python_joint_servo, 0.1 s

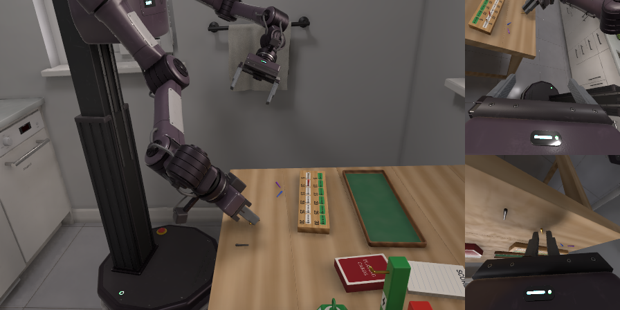R joints 32 -11 85 76 -44 -91 103, 478 -395 22, 45 42 -79, -69 72 0, 15. L joints 51 47 -69 98 -62 20 -124, 403 42 173, -24 -75 -62, -91 -5 40, 110. Torso joints 833. Camera 619 -1030 489, -23 87 -44, 97 23 -6
right.servo_j([0.555, -0.184, 1.482, 1.324, -0.768, -1.583, 1.793])
right.gripper.move(0.015)
left.servo_j([0.888, 0.827, -1.201, 1.711, -1.082, 0.355, -2.156])
left.gripper.move(0.110)
torso.move(0.833)

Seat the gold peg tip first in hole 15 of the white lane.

right.servo_j([0.658, -0.135, 1.711, 1.243, -0.820, -1.650, 1.679])
left.servo_j([0.887, 0.828, -1.200, 1.713, -1.081, 0.354, -2.156])
